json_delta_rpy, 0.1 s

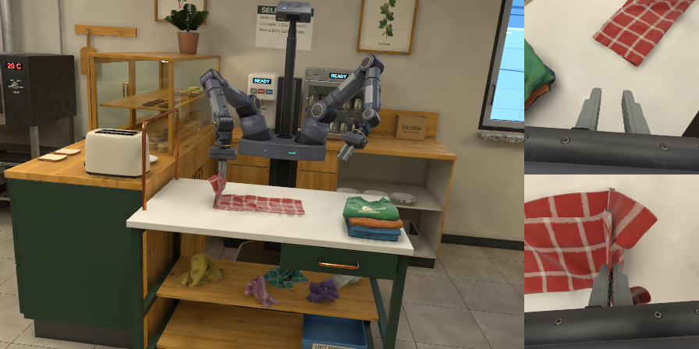R 597 -219 904, 7 0 -100, 2 -100 0, 3. L 467 299 1000, 40 -50 -77, -78 -63 0, 25. Base. Camera 2503 169 1452, -96 -11 -27, -13 99 6

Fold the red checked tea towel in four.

{"right": {"position": {"x": 0.0, "y": 9.2, "z": 5.5}, "rotation": {"roll": -0.4, "pitch": -0.1, "yaw": 0.0}, "grip": 0.00}}
